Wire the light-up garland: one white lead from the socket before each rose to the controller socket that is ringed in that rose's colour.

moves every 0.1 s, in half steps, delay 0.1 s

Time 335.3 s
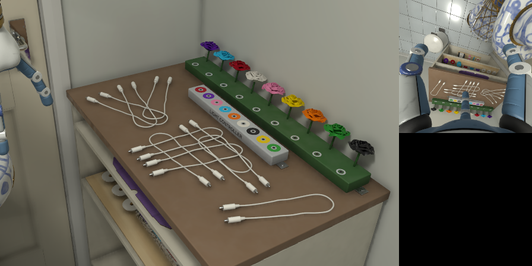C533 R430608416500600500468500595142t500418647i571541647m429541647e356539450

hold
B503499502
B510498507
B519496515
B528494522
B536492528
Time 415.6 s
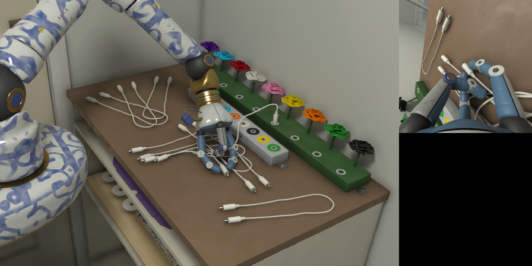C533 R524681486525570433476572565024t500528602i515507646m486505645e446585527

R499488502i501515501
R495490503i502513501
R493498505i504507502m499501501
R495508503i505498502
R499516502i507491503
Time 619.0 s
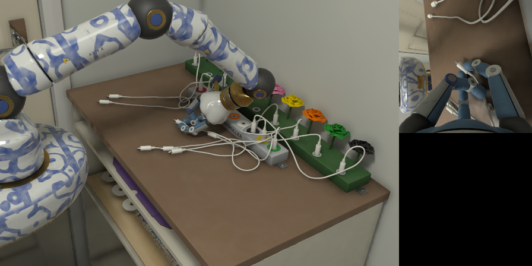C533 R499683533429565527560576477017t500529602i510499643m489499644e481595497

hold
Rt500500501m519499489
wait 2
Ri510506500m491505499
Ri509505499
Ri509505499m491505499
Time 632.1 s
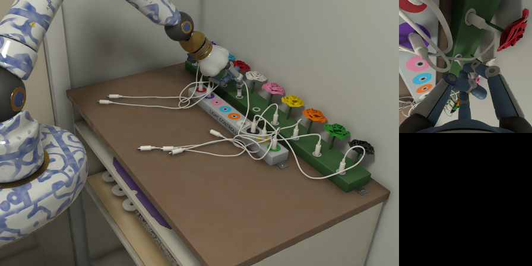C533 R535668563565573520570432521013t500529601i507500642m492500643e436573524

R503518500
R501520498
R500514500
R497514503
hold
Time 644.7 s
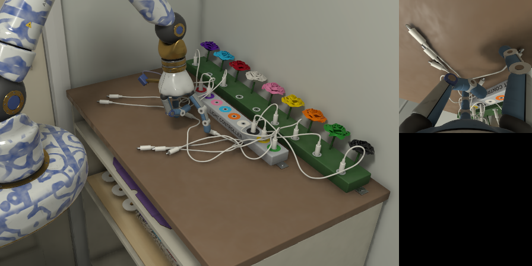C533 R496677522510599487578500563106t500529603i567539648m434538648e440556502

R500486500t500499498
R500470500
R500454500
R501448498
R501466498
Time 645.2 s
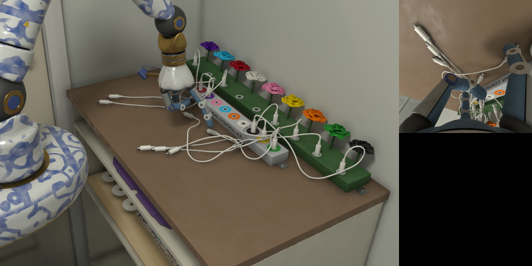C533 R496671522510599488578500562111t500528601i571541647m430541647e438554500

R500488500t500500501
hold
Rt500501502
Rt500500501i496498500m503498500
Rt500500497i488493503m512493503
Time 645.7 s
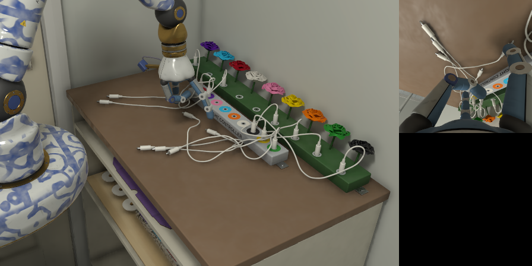C533 R497667522510599487578500563111t500528602i571541647m430541647e437552498

Ri477487506m523487506
Ri477487504m523487504
Rt500499499i477487502m523487502
Ri477487499m523487499
Ri478487497m522487497
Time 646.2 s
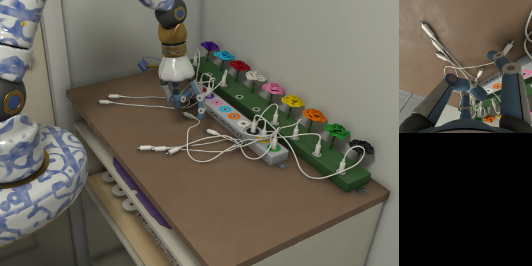C533 R497667522510599487578500563076t500528599i548527652m452528652e437552498

Rt500500501i479488496m521487496
Ri484491496m516491496
Rt500501501
Rt500501501
Rt500501502
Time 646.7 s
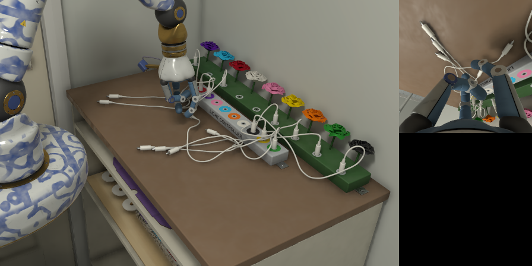C533 R497667522510599487578500563028t500528600i517509647m484510647e437552498

Rt500500502
R500494500
R501474506501504498500t500500501
R501454514503512493500
R509456536508534483500e469492506
R518474554516554474500e469502526
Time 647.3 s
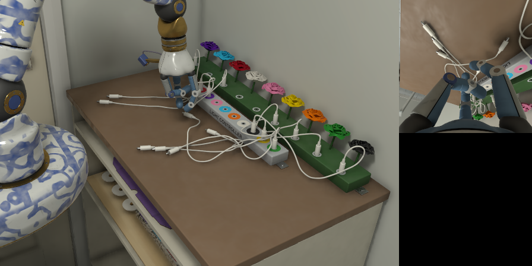C533 R497662524512599488580498560026t500528602i515509647m485509647e434551496

R524502563521564471500e473514543
R524526563524564470500
R525556559525560472500
R521576553525552476500
R514574534517534483500
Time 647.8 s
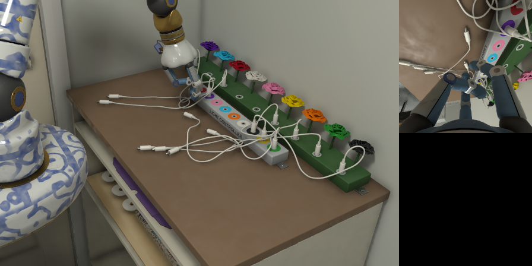C533 R503664539531595494595470508026t500528603i515509647m485509647e429556508

R506558515509516492500
R502532501
R501512498501500498500
hold
hold
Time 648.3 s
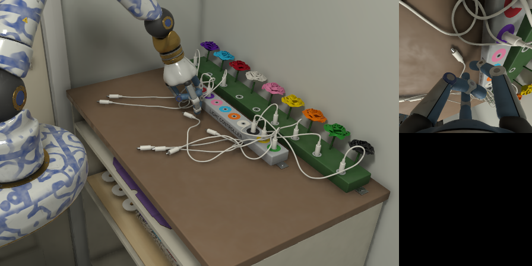C533 R505676543537593496592463490026t500529602i515509647m485509647e429563518

R500508497
R498518496
R498526496
R498528499
R500522500
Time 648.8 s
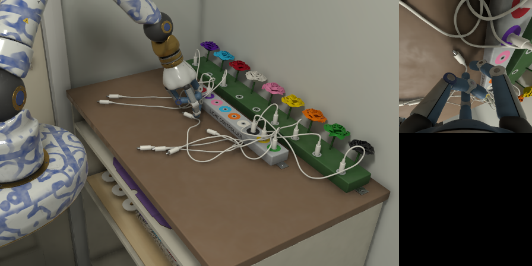C533 R505680543537593496592462490026t500528602i515509647m485509647e429565519

R498516499
R495508493
R491504485
R488504480500502500500m499498500
R485502477i499497500m498497500
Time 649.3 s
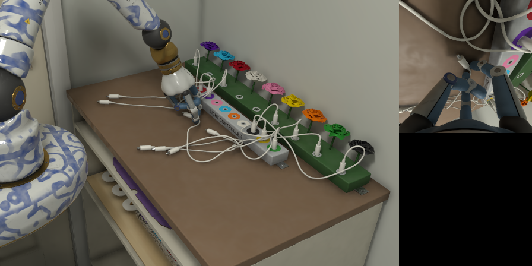C533 R505683542538593496592462490026t500528603i515510647m486510647e430566520

R485502477i499495499m496497500
R487502481i498494499m495497501
R493494489i497493498
R498484499i497494498m496500502
R505472504i500503500m502503500
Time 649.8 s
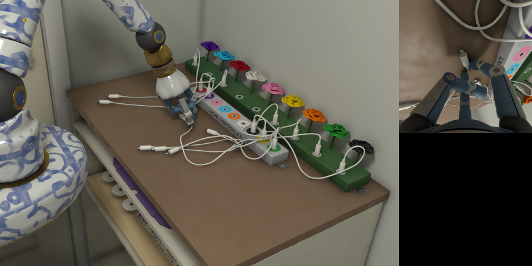C533 R501682537538592496592462490025t500528602i515506646m483506647e428563518

R503468505
R502478504m503501499
hold
R500498500
hold
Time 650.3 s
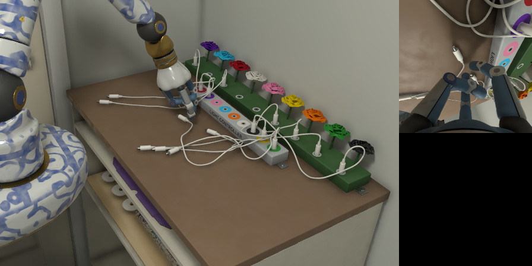C533 R502677538538593496592462490026t500528602i514509646m485509647e426561516

R501498498503500503500
R503494497510506513500
R505488494518514525500
R509484492528522538500
R512486492537526550500
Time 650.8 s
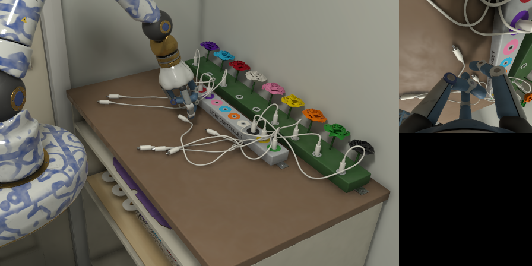C533 R502676538529596500594471483026t500528602i514509646m485508647e432558511

R513488490537530559500
R512490492535530562500
R511494493532530565500
R512498492531530566500
R512502492527528568500
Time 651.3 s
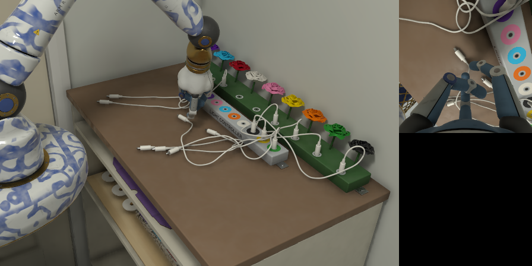C533 R503674537485595528587526457026t500528603i514509646m485508647e456561494

R509508492523526567500
R505516497516520554500
R500518500510512539500
R497514500506506521500
hold
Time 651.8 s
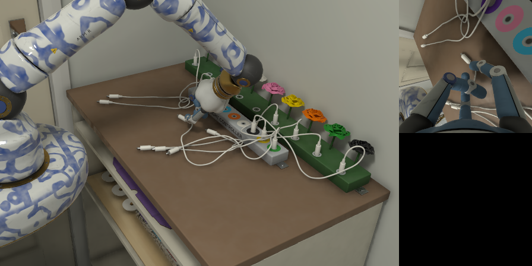C533 R504675536451572549553570451026t500529602i514509646m485508647e475577488

hold
hold
R491498511
R482498519497500500500
R477502525497498500500
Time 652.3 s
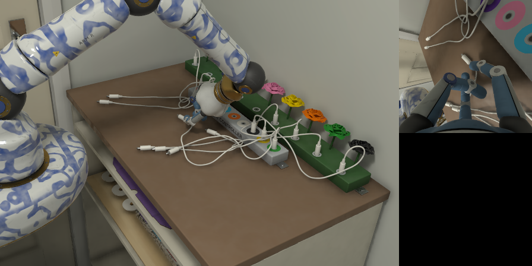C533 R503676537449569551550572452026t500528602i514509646m485508647e476579488

R477506525
R486520514
R495530503
R501530498
R501520498
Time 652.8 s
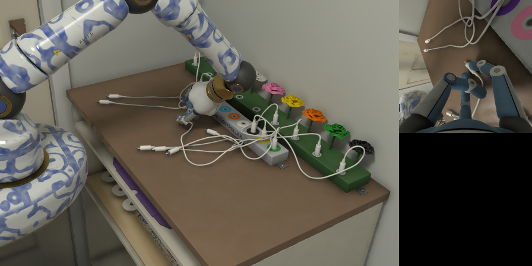C533 R499680541448570550550572452026t500528603i514509646m485508647e476580491

R501510498
R500506500i501502501m500503501
Ri502505502m500505501
Ri502507503m500508502
Ri491499500m511500499
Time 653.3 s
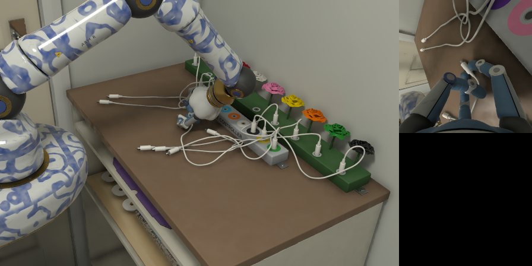C533 R499682541448570550550572452024t500528603i514506646m485506646e477581491

Ri481493491m520494490
Ri483494490m517494490
Ri485497492m514497492
Ri486500493m513500493
Ri486501494
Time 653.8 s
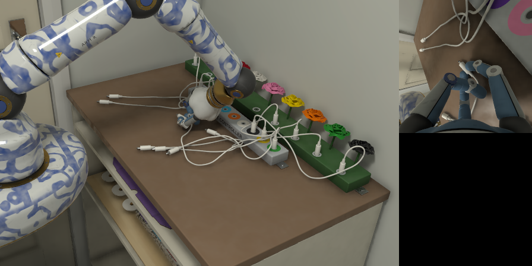C533 R499683541448570550550572451018t500528603i511502645m489503644e477581491

Rt500500499
hold
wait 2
Ri483493488m519492487
Rt500500501i481492487
Ri481493488
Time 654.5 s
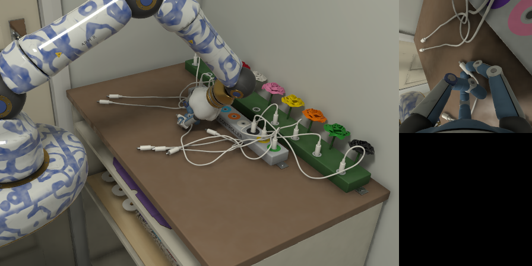C533 R499683541448570550550572451018t500528602i511502645m489503644e477581491

Ri482498490m518497490
Ri482500491
hold
Rt500500499
hold
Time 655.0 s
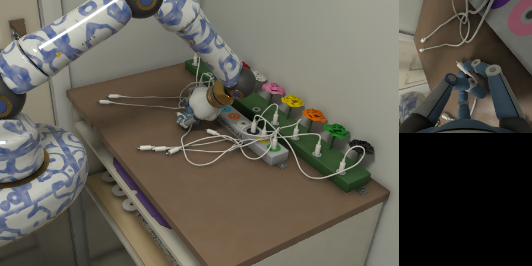C533 R499683541448570550550572451017t500528603i510498643m489499643e477581491

hold
R502476501500500497500
R505448504500498490500
R514424509504492470500
R523414516507486449500
R529424521506480435500
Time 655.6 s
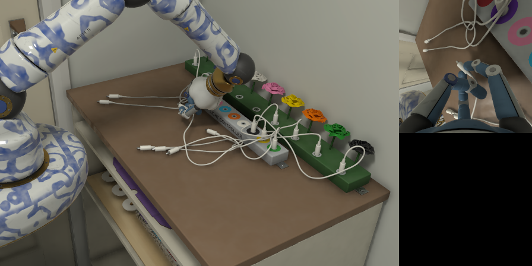C533 R500676542452572549554569452017t500528602i510498643m489499643e472573490

R532442524503476430500
R534458525500474428500
R534468525497474428500
R534476525494474428500
R535484526490474427500
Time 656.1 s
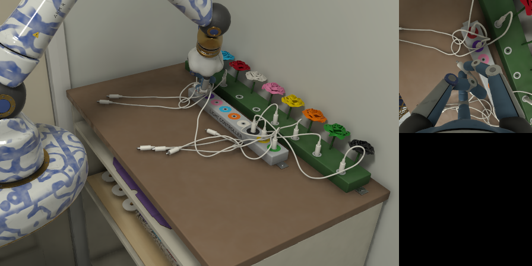C533 R511660548496589545594519471017t500528602i510498643m489499643e454557489

R537488527485474426500
R539494529481476428500
R542502531477476430500
R548510533476478431500
R555526540473480435500
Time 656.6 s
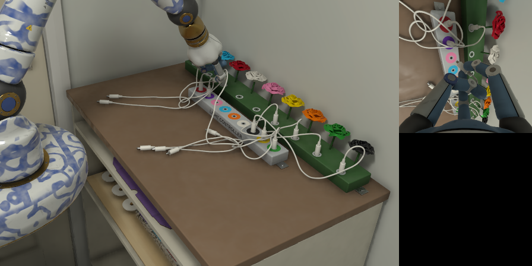C533 R522657554543583536589455497017t500528602i510499643m489499643e443554496

R560540543474484440500
R551544536482490459500
R535538523492496478500
R519524508
hold
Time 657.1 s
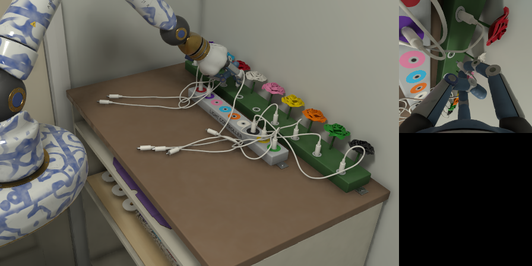C533 R536664563570565530563425518017t500528602i510499643m489499643e438568518

hold
hold
hold
hold
R502504501498502499500
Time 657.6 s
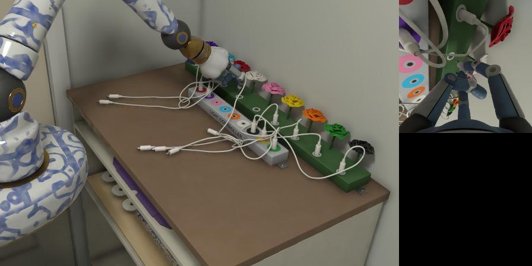C533 R537666563570565530562424518017t500528602i510499643m489499643e439569519

R502510501498504499500
R502516501
R501518498499504502500
R501518498
R497516500
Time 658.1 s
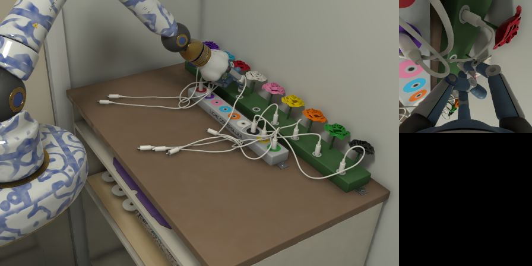C533 R537668564571564528562424517017t500528602i510499643m489499643e438572522

R498512499
R498510499
R498512499
R498512499
R498510499
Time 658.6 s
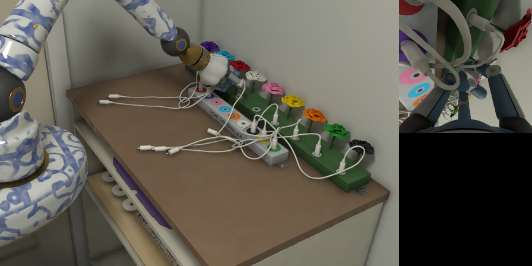C533 R537671563571565527563424517017t500528602i510500643m489500643e439574523

hold
R500508500
hold
hold
R500508500
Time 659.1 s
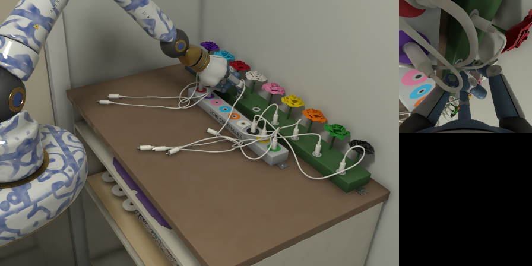C533 R537672563571565527563424517017t500528602i510501643m489501643e439574524

R500510500
R500512500
R500512500
hold
hold
hold
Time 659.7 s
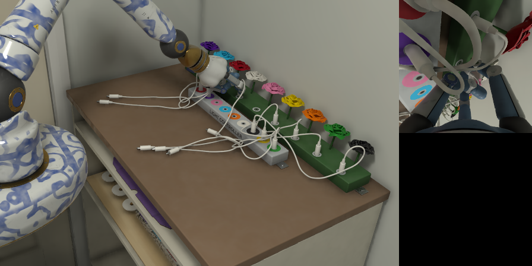C533 R537672563572564527562424517017t500528602i511502644m490503643e439574524

R500512500e512500494
R498514499e512502494
R500514497e508504499
R500514500e505506504
Re505506504
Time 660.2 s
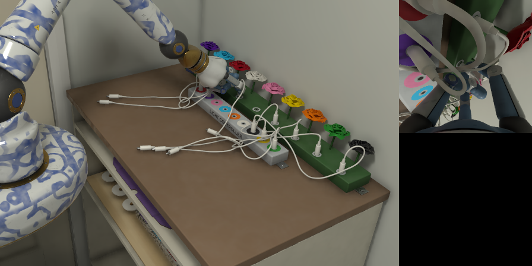C533 R536673563572564527562424517017t500528602i511502644m490504643e440574523

R501514498
hold
hold
Rt500500501i499501498m501500497
Ri509505499m491505499
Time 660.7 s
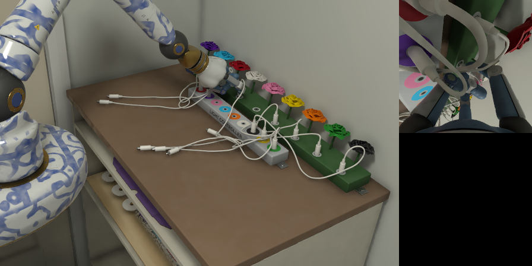C533 R536673563572564527562423516018t500528602i511503644m490504643e440574523

Ri509505499
Rt500500499i509505498m491505498
Ri503503502m495503502
Ri498501503m501501504
Ri494499503m505498503
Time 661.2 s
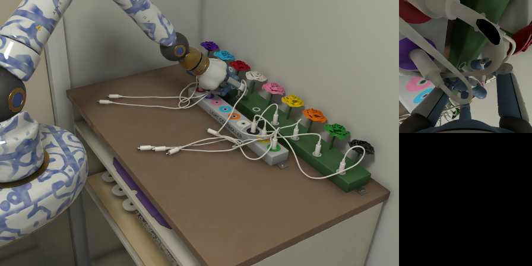C533 R536674563571565527563424517032t500528602i520509642m481510641e440575523

Ri495499502m504498502
Rt500500501m503499501
Ri499500501m501500502
Rm501500501
hold
R500498500
R497484500
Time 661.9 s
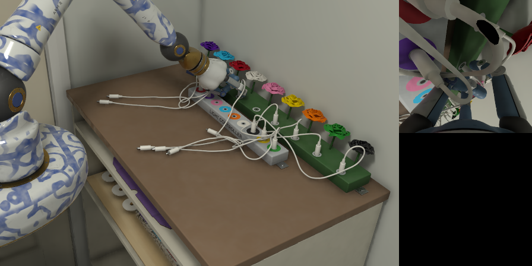C533 R536674563571565527563424517026t500529602i515508646m485509646e440575523

R493472499
R494470498
R497478497
R498488499
hold
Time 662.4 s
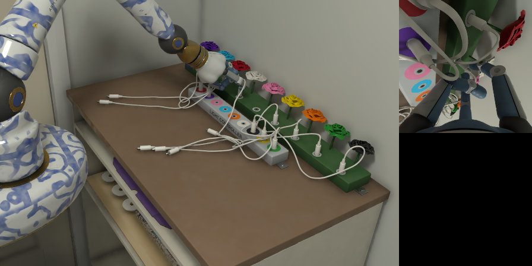C533 R535669563571565527563424517026t500528602i515508647m485509646e438571522

hold
R502500501
Ri492496500m510494499
Ri481489488m519489488
Ri481489488m519489488
